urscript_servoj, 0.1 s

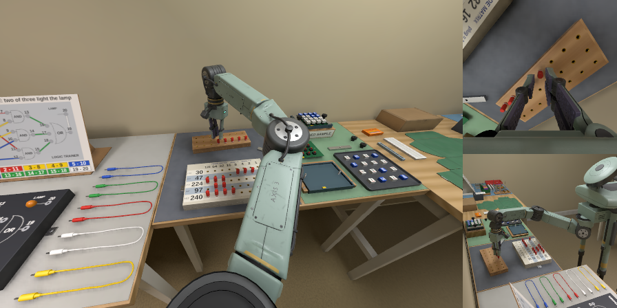R joints 37 106 -85 65 -77 102 -110, 844 -37 78, 0 0 -100, 65 76 0, 19. Torso joints 522. Base. Head -8 40. Camera 240 -12 462, 76 -11 -64, -14 -99 0
servoj([0.6470, 1.8542, -1.4783, 1.1277, -1.3502, 1.7738, -1.9123])
rq_move(214)
set_torso([0.522])
set_base([0.000, 0.000, 0.0000])
set_head([-0.1421, 0.6937])

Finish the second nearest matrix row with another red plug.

servoj([0.6489, 1.8506, -1.4798, 1.1320, -1.3517, 1.7698, -1.9108])
